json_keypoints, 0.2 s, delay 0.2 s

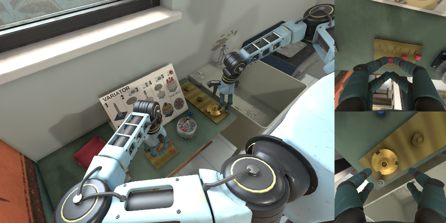R 393 -163 71, 0 0 -100, 85 -52 0, 76, tips 18 -46 131, 19 46 131, -19 46 131, -19 -46 131. L 361 230 54, -19 -4 -98, 20 -98 0, 6, tips 18 12 130, 19 -11 130, -19 -6 128, -19 5 128. Base. Camera 99 391 684, 50 -38 -78, -59 -80 1
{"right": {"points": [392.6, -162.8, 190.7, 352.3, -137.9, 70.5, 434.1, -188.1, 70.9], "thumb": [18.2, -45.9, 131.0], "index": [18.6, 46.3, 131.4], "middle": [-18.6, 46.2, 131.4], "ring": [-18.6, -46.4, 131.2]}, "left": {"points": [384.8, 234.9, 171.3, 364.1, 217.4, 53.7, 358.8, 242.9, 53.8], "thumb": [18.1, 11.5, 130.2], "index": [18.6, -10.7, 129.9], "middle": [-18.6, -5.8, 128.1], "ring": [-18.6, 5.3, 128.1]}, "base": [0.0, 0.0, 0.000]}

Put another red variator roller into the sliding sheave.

{"right": {"points": [392.5, -162.9, 190.7, 352.0, -137.8, 70.5, 434.2, -188.2, 70.9], "thumb": [18.2, -46.0, 131.0], "index": [18.6, 46.6, 131.4], "middle": [-18.6, 46.5, 131.3], "ring": [-18.6, -46.8, 131.2]}, "left": {"points": [379.3, 178.7, 238.7, 363.1, 160.8, 120.8, 354.7, 179.0, 120.9], "thumb": [19.1, 1.3, 126.1], "index": [18.6, 4.2, 123.0], "middle": [-18.6, 4.2, 123.1], "ring": [-18.6, -4.6, 123.1]}}
